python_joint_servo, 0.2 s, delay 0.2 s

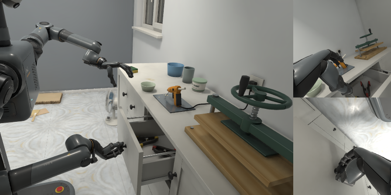R joints -24 21 -20 118 -158 30 10, 465 -87 83, 98 21 7, 0 33 -94, 25, tips 17 24 124, 25 67 125, 6 64 125, -14 58 121. L joints 54 101 -55 130 -136 8 -102, 516 121 348, 36 -56 -75, -79 24 -56, 80, tips 17 1 124, 28 -95 125, 6 -95 125, -17 -95 121. Torso joints 495. Camera 299 -843 689, 32 86 -40, 94 -32 6
right.servo_j([-0.420, 0.360, -0.342, 2.056, -2.758, 0.517, 0.172])
right.gripper.move(0.025)
right.move_thumb(0.017, 0.024, 0.124)
right.move_index(0.025, 0.067, 0.125)
right.move_middle(0.006, 0.064, 0.125)
right.move_ring(-0.014, 0.058, 0.121)
left.servo_j([0.935, 1.766, -0.957, 2.273, -2.375, 0.133, -1.780])
left.gripper.move(0.080)
left.move_thumb(0.017, 0.001, 0.124)
left.move_index(0.028, -0.095, 0.125)
left.move_middle(0.006, -0.095, 0.125)
left.move_ring(-0.017, -0.095, 0.121)
torso.move(0.495)

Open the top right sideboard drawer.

right.servo_j([-0.742, 0.428, -0.394, 2.222, -2.809, 0.355, 0.130])
right.gripper.move(0.011)
right.move_thumb(0.021, 0.060, 0.110)
right.move_index(0.023, 0.044, 0.117)
right.move_middle(0.006, 0.053, 0.120)
left.servo_j([1.358, 1.698, -1.349, 2.225, -1.917, 0.325, -2.420])
left.move_thumb(0.016, 0.001, 0.123)
left.move_ring(-0.016, -0.095, 0.121)
